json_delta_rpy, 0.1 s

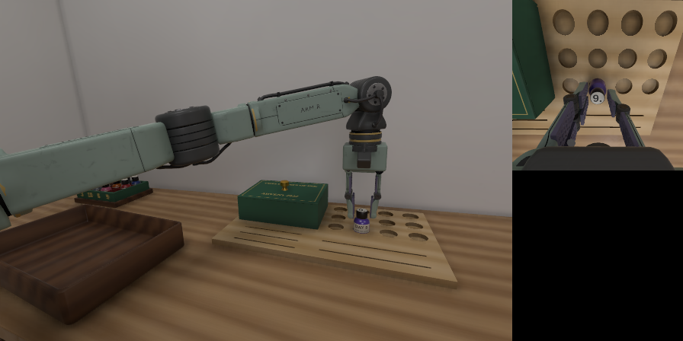R 762 -443 66, 0 0 -100, -2 -100 0, 32. Base. Camera 184 -436 293, 90 38 -23, 38 -92 -6

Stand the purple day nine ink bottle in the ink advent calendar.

{"arm": {"position": {"x": -0.1, "y": -0.1, "z": -0.4}, "grip": 0.11}}
